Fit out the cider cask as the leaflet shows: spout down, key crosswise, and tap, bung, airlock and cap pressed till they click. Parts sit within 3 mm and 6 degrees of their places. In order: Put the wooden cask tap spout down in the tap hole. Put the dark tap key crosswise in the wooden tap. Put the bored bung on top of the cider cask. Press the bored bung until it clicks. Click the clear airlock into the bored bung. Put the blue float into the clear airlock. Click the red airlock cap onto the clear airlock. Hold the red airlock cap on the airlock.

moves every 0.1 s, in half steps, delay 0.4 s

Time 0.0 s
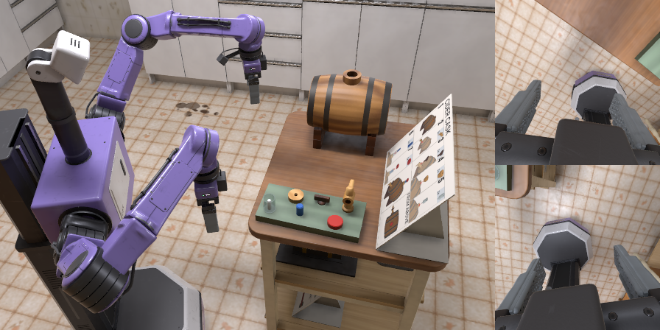C543 R465709436500600500510500400094e423667365 L492707559500600500509500400094e410657576

hold
B500500497
B502500489
B504500478
B506500466
R500502497 L502500496 B507500455
L502500496 B509500446
R498500497 B510499438
B511499431
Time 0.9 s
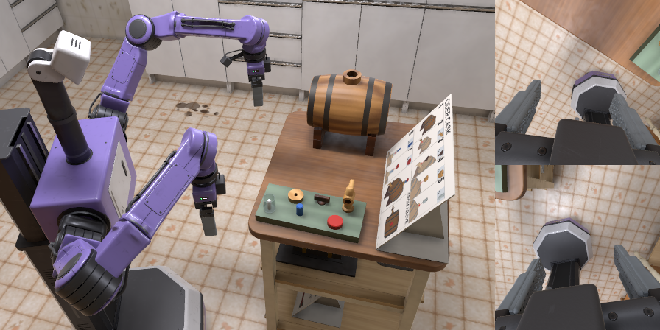C543 R464709431500600500504500400094e418667362 L498707552500600500504500400094e417657573

L500500497 B512499425
B513499422
B514499419
B514499418
B514499418
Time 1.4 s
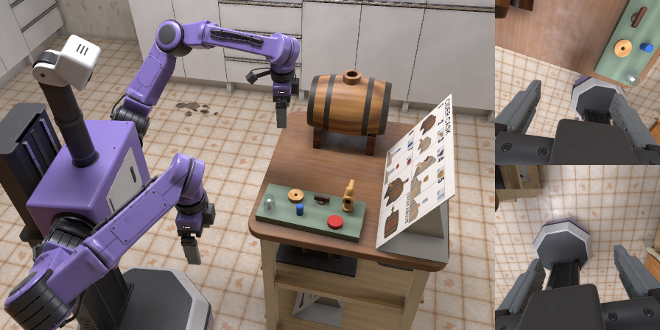C543 R457709409500600500481500402094e396667353 L518707519500600500481500402094e444657558

B513499421
B512499426
B511499432
B510499438
B509499446
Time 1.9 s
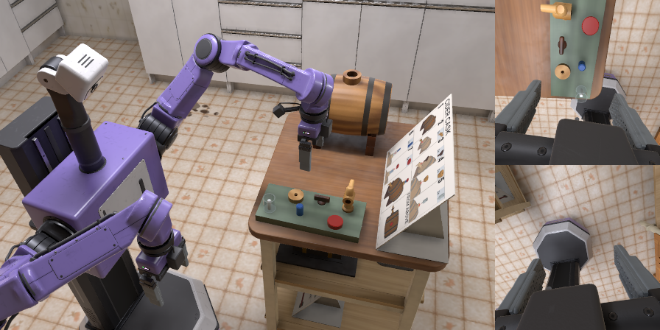C543 R441709385500600500453500412094e366667349 L532707472500600500453500412094e473657531

B507499456
L500498503 B506500467
R501498502 L501498504 B504500478
B502500489
R504500502 L501502504
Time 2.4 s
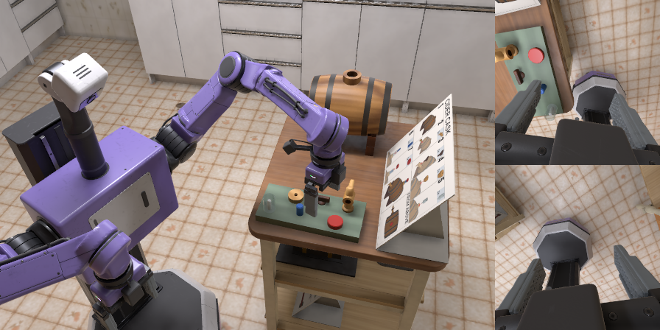C543 R426709371500600500435500424094e345667352 L532707436500600500435500424094e487657507

L501500504
R501500502
hold
hold
hold
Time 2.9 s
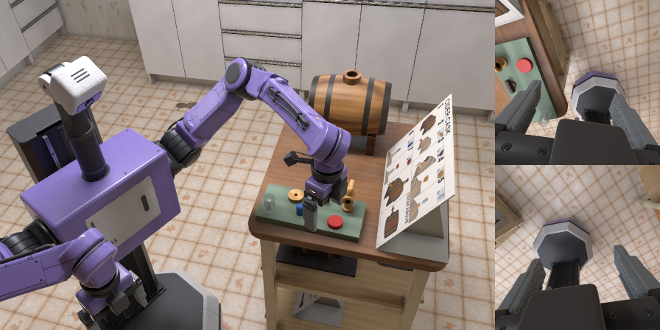C543 R423709369500600500432500427094e341667353 L532707430500600500432500427094e490657503

R500494500 L500494500
R500486500e500486500 L500486500e500486500
R500474500e500474500 L500474500e500474500
R500464500e500462500 L500464500e501462502
R498456501e500456500 L498456501e500456500
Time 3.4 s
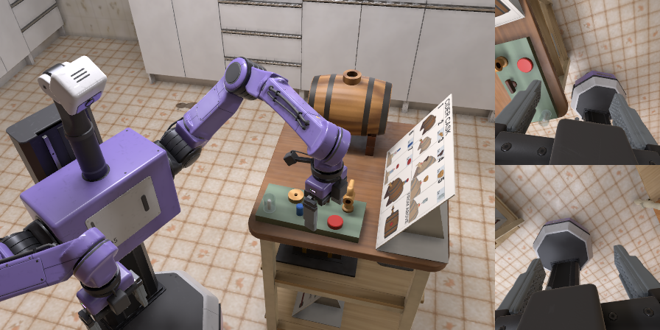C543 R423709369500600500432500427094e341667353 L532707430500600500432500427094e490657503

R500448500e501450502 L500448500e499450498
R500438500e501444504 L500438500e496446498
R500442500e501446502 L500442500e499448498
R500444500e501448502 L498444501e500448500
R500450500e500450500 L500450500e500450500
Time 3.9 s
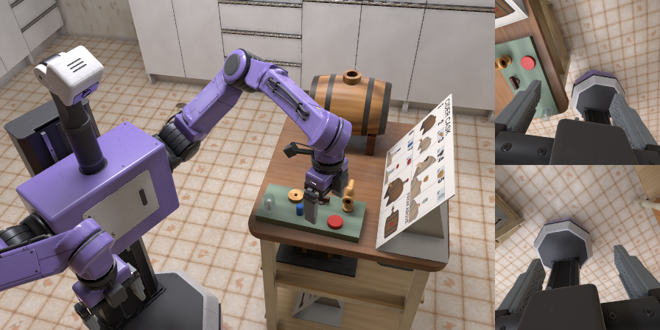C543 R423701369500600500432500427094e341659353 L532699430500600500432500427094e489649503

R500448500e500450500 L500448500e500450500
R500452500e500450500 L500452500e500450500
R500450500e500450500 L500450500e500450500
R500452500e500450500 L500452500e500450500
R500448500e500450500 L500450500e500450500
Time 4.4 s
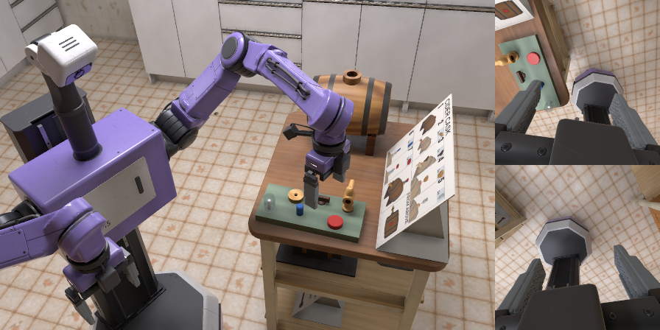C543 R423688369500600500432500427094e341647354 L532686430500600500432500427094e489638502

R500450500e500450500 L500452500e500450500
R500448500e500450500 L500448500e500450500
R498450501e500450500 L500450500e500450500
R498452501e500450500 L500450500e500450500
R500450500e500450500 L498450501e500450500
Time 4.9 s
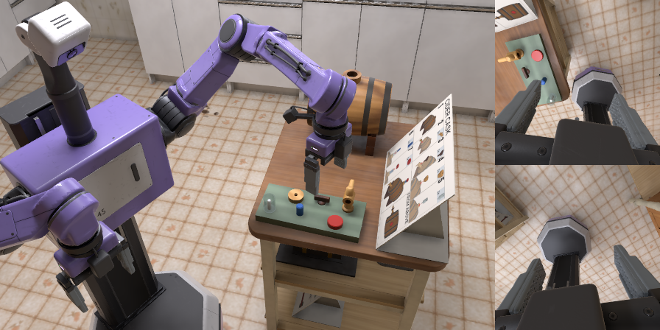C543 R423677369500600500432500427094e341636354 L532675430500600500432500427094e489626502

R500452500e500450500 L498450501e500450500
R500448500e500450500 L500450500e500450500
R500452500e500450500 L500452500e500450500
R500450500e500450500 L500452500e500450500
R500452500e500452500 L500452500e500450500
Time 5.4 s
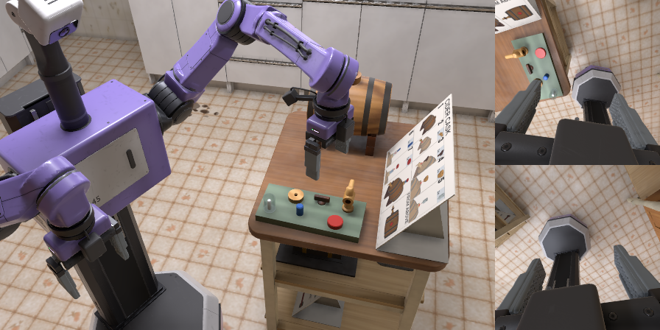C543 R423666369500600500432500427094e341625354 L532664430500600500432500427094e489615502

R500450500e500450500 L500448500e500450500
R500452500e500450500 L500450500e501450502
R500450500e500450500 L500448500e501450502
R500448500e500450500 L500450500e500450500
R500448500e500450500 L500450500e500450500
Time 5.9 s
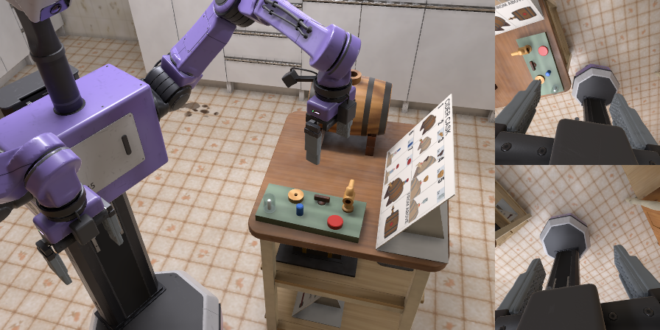C543 R423655369500600500432500427094e341614354 L532653430500600500432500427094e489604502

R500450500e500450500 L500452500e500450500
R498456501e499452498 L500456500e501452502
R498464501e499458496 L500464500e502454503
R500476500e499470496 L500474500e502466503
R500486500 L500484500
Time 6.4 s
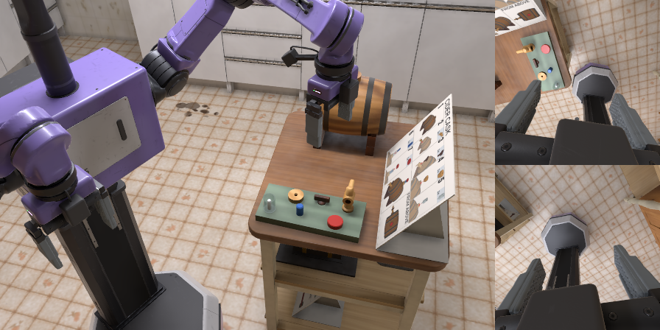C543 R423644369500600500432500427094e341603354 L532642430500600500432500427094e489593502

L500494500
hold
hold
hold
L500502500
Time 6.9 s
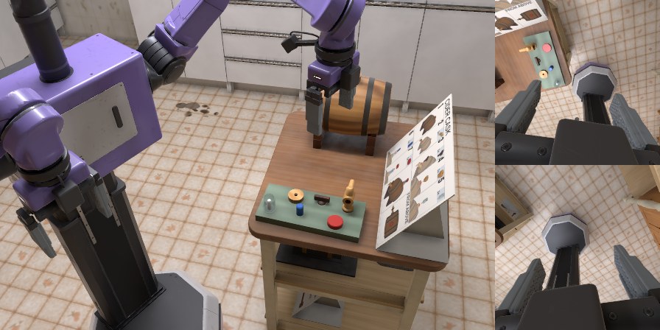C543 R423639369500600500432500427094e341597353 L532637430500600500432500427094e490586503

L502516499501504502500
L504544495505508506500e507504483
L510578493507514510500e509508469
L513610493509520513500e512512455
L516642498509526516500e516522444
L519666509510530517500e519530434
L522688524512534516500e521538426
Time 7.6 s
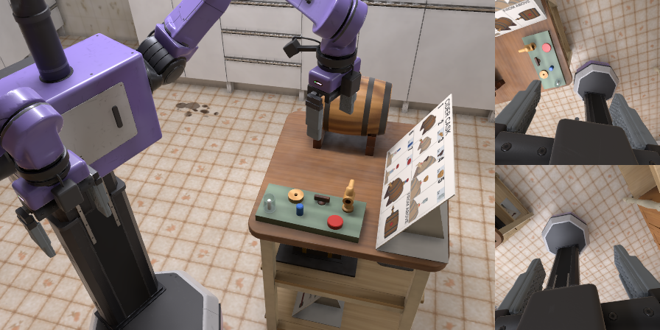C543 R423638369500600500432500427094e341596353 L533643430497600502429500430094e491587500

L525700541512538513500e519546420
L527706562511542509500e516554417
L531700581514548505500e512562417
L536688598514552502500e509568420
L539670610516556498500e504572420
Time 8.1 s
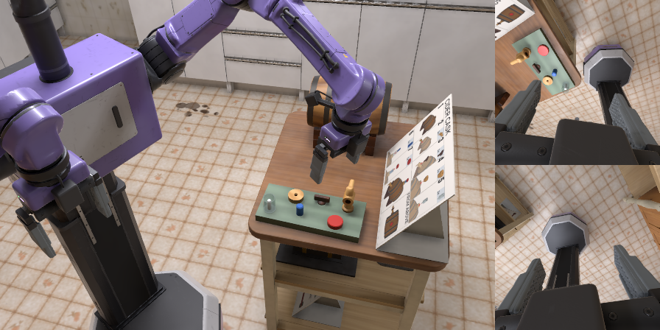C543 R423638369500600500432500427094e341596353 L537680432486598513415495448094e495594485

L543648614516558496500e499572427
L546622615519560492500e494570433
L545596608519560492500e491564443
L544572596520556493500e488562449
L542552578520550493500e487554458
